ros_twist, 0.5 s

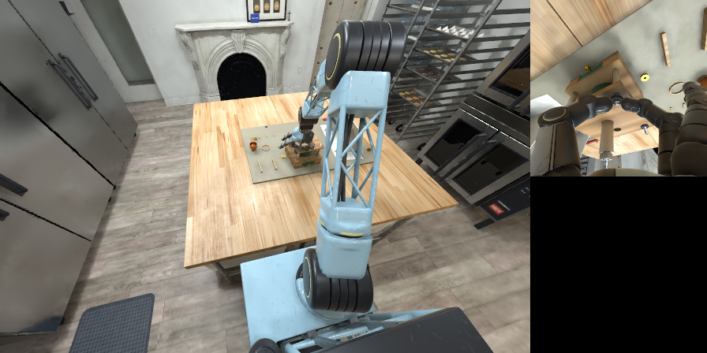R 764 -196 1078, 27 -9 -96, 51 86 6, 12, tips 0 -22 158, 30 110 168, 0 14 161, -30 110 168. Base. Camera 15 186 1794, 62 -14 -77, -22 -98 0

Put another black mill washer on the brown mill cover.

twist: {linear: {x: 0.000, y: 0.000, z: -0.014}, angular: {x: 0.00, y: 0.00, z: 0.00}}
gripper: {position: 0.000}
thumb: {thumb_x: 0.000, thumb_y: 0.000, thumb_z: 0.000}
index: {index_x: 0.000, index_y: 0.000, index_z: 0.000}
middle: {middle_x: 0.000, middle_y: 0.000, middle_z: 0.000}
ring: {ring_x: 0.000, ring_y: 0.000, ring_z: 0.000}
cmd_vel: {linear: {x: 0.000, y: 0.000}, angular: {z: 0.000}}
